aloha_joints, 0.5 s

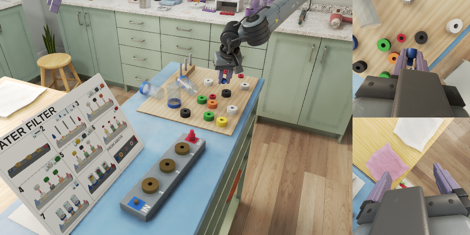R joints -8 3 12 128 23 -93 -17, 429 -382 353, 46 -14 -88, -29 -96 0, 94. L joints -48 17 -9 116 -50 -62 -65, 39 154 107, -18 -24 -95, -79 61 0, 22. Torso joints 756. Base. Camera 839 780 638, -54 -61 -58, -74 67 -1
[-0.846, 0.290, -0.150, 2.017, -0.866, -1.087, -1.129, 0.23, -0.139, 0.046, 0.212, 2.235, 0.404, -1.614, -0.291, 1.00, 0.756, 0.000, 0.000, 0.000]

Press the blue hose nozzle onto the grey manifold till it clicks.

[-0.596, 0.380, -0.231, 1.997, -0.769, -1.258, -1.179, 0.13, -0.139, 0.043, 0.214, 2.233, 0.404, -1.611, -0.294, 1.00, 0.757, 0.000, 0.000, 0.000]
